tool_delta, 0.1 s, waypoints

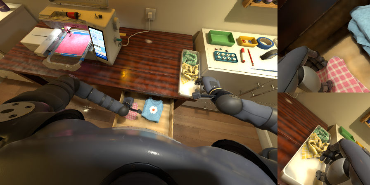R 337 484 261, 5 96 29, 18 -29 94, 24, tips 15 27 125, 21 66 125, 4 66 125, -12 67 122, -27 69 109. L -63 774 241, -1 100 -2, -19 -2 -98, 36, tips 15 -21 124, 21 -72 125, 4 -73 126, -12 -73 122, -27 -75 109. Base. Camera 802, 0 91 42, 100 0 0

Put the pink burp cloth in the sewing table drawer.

R501501500499501499501t500499500i500500500m500501500 L500500507500500501499t500500500i500500500r500500500l500500500 B501500500
